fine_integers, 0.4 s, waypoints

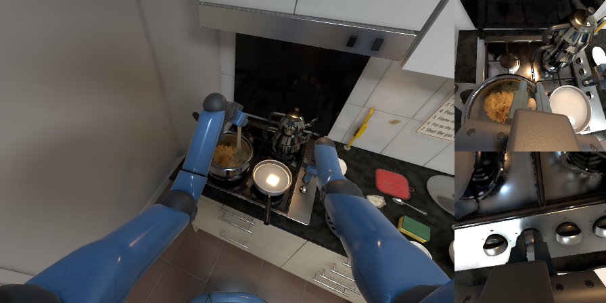R 637 -384 87, -1 0 -100, 91 -41 -1, 16. L 727 -60 365, 52 -44 -74, -64 -77 1, 14. Base. Head 0 50. Camera 107 1 911, 64 0 -77, 0 -100 0
63689,-38353,8696,-26336,-16979,61,1630,72728,-6050,36544,25524,-9189,9936,1364,0,0,0,14,8721

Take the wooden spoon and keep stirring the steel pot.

63811,-38483,8657,-26405,-16937,47,37,72792,-6101,36507,25537,-9201,9935,20,4,-3,-2,42,8706
